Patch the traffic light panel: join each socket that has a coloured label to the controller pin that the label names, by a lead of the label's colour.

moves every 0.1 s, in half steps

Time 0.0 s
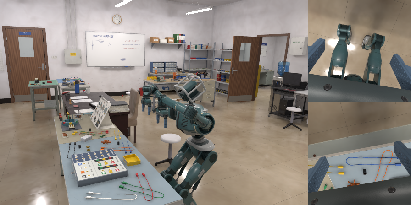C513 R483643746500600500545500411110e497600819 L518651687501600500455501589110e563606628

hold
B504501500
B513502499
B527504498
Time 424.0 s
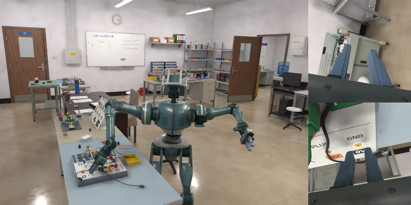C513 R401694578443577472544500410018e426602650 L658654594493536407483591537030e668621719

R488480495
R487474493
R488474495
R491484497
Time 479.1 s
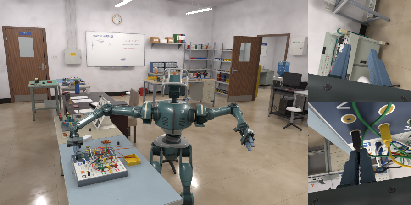C513 R364691629531566432590502543005e405626703 L659655594493536407482591536030e668620718

R500524503
R499510501
R499504501
R499500501
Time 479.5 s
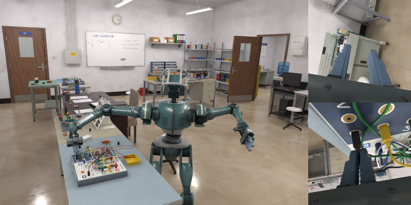C513 R364691629532568434590500543005e405625703 L658654594493536407483591536030e668621718

hold
hold
R500500503500500500516
hold
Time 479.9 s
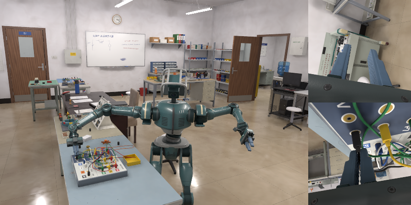C513 R364691629531569435590500544007e405625703 L658654594493536407483591537030e668620718

hold
R500500500
hold
hold
R497492506
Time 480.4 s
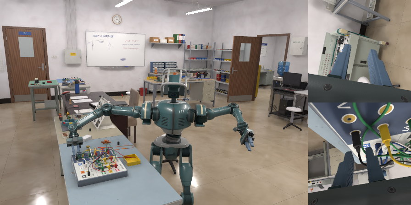C513 R364691629531569435590500543021e405625703 L658654594493536407483591536030e668620718

R491476519e502494515
R486454530500496503500e502492521
R484432535500488506500
R487428529500476511500
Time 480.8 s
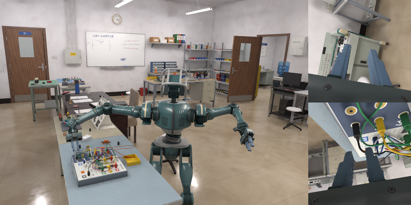C513 R362682635533570436588502547021e406623707 L658654594493536407483591536030e668620718

R491436519502462518500
R495448512505460521500
R496456507511466521500
R496456507513476518500
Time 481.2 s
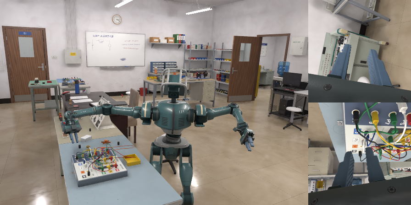C513 R360669638538577448572511569021e405625703 L658654594493536407483591536030e668620718

R497460506513486512500
R497468506512492508500
R496478504
R499488501503500503500
